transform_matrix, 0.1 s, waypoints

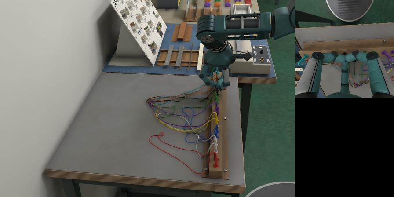R 360 -78 43, 0 0 -100, 55 83 0, 1, tips 0 -7 135, 9 5 136, -9 5 136. Base. Camera 389 979 677, 17 -82 -54, -99 -16 -6
matrix: -0.834 0.552 0.002 0.360 0.552 0.834 0.003 -0.078 0.000 0.003 -1.000 0.043; gripper: 0.001; thumb: 0.000 -0.007 0.135; index: 0.009 0.005 0.136; middle: -0.009 0.005 0.136
base: 0.000 0.000 0.000

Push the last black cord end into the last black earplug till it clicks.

matrix: -0.834 0.551 0.001 0.358 0.551 0.834 0.003 -0.077 0.001 0.003 -1.000 0.036; gripper: 0.000; thumb: 0.000 0.005 0.126; index: -0.009 -0.005 0.120; middle: 0.009 -0.005 0.120
base: -0.001 0.000 0.000
